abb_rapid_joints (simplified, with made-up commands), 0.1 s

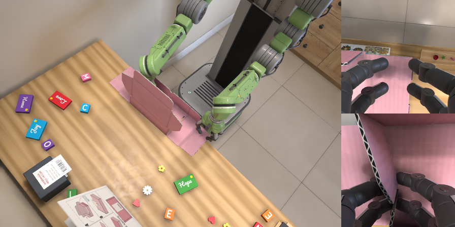R joints -12 45 24 16 28 -104 -48, 655 -97 15, 0 -9 -100, -5 99 -9, 0, tips 19 -9 145, 18 4 144, -18 2 143, -18 -11 144. L joints 4 9 57 33 43 -123 -48, 581 232 37, 1 0 -100, -6 100 0, 24, tips 18 20 146, 18 -20 146, -18 -20 147, -18 20 146. Torso joints 706. Base. Camera 1129 355 1140, -40 -24 -89, -70 70 13
T_ROB_R: MoveAbsJ [-12.0,45.5,23.5,15.7,27.5,-103.8,-47.8], v10, fine, tool0;
T_ROB_R: g_MoveTo 0.0;
T_ROB_R: Set_thumb [18.6,-8.7,145.1];
T_ROB_R: Set_index [18.4,4.0,144.2];
T_ROB_R: Set_middle [-18.4,1.6,142.9];
T_ROB_R: Set_ring [-18.4,-11.1,144.5];
T_ROB_L: MoveAbsJ [4.0,9.2,57.4,32.6,42.8,-122.9,-47.9], v10, fine, tool0;
T_ROB_L: g_MoveTo 24.3;
T_ROB_L: Set_thumb [18.3,20.1,146.3];
T_ROB_L: Set_index [18.4,-20.2,146.3];
T_ROB_L: Set_middle [-18.4,-20.4,146.7];
T_ROB_L: Set_ring [-18.4,20.3,146.4];
Set_torso [706.4];
Set_base [0.0,0.0,0.0];

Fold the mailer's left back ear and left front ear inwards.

T_ROB_R: MoveAbsJ [-11.9,46.9,19.5,15.8,26.6,-100.2,-49.3], v200, fine, tool0;
T_ROB_R: Set_thumb [18.5,15.0,132.4];
T_ROB_R: Set_index [18.4,-25.6,124.7];
T_ROB_R: Set_middle [-18.4,-23.4,126.8];
T_ROB_R: Set_ring [-18.4,18.5,127.7];
T_ROB_L: MoveAbsJ [4.3,-4.4,66.0,40.6,46.4,-128.6,-44.6], v600, fine, tool0;
T_ROB_L: g_MoveTo 24.1;
T_ROB_L: Set_thumb [18.3,20.2,146.7];
T_ROB_L: Set_index [18.4,-20.8,147.0];
T_ROB_L: Set_middle [-18.4,-20.3,146.7];
T_ROB_L: Set_ring [-18.4,20.1,146.1];
Set_torso [704.8];
Set_base [0.1,0.0,0.0];
